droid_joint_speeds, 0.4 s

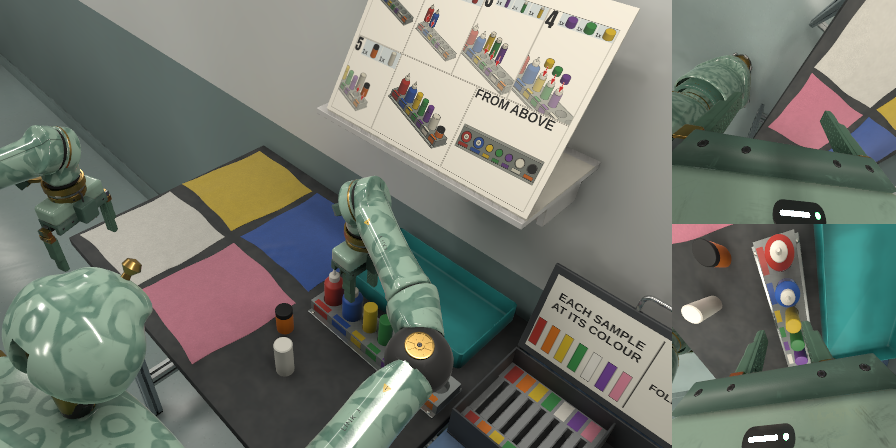R joints 118 21 -89 66 -125 123 -66, 637 -140 150, 0 0 -100, 94 -34 0, 49. L joints 150 68 -106 115 164 -133 7, 438 331 221, 0 -1 -100, 100 0 0, 110. Torso joints 174. Base. Camera -45 -443 962, 67 35 -66, 46 -89 0

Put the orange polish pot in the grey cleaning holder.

[-0.02, -0.33, 0.08, 0.10, 0.01, 0.00, 0.44, 0.52, 0.00, 0.00, 0.00, 0.00, 0.00, 0.00, 0.00, 0.00, 0.000, 0.000, 0.000, 0.000]
